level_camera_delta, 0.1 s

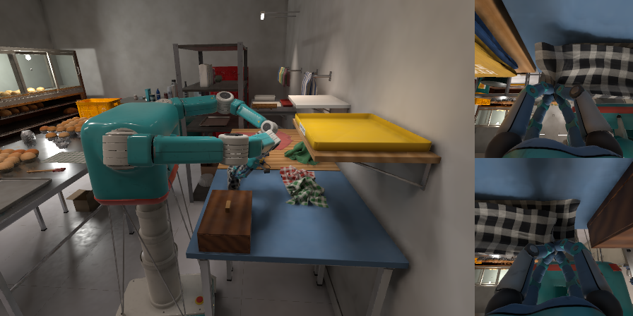R -15 467 960, -67 74 7, -59 -48 -65, 1, tips 0 -6 123, 10 0 123, 0 8 123, -8 0 120. L 8 469 1168, -67 74 8, 44 48 -76, 2, tips 0 8 123, 8 0 122, 0 -8 123, -8 0 123. Base. Camera 567, -1 38 93, 100 2 0

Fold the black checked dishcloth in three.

R499501500500500500499t500530474i462500462m500462461r532500469 L500500501500500500498t500470475i463500463m500538461r540500461 B500500500
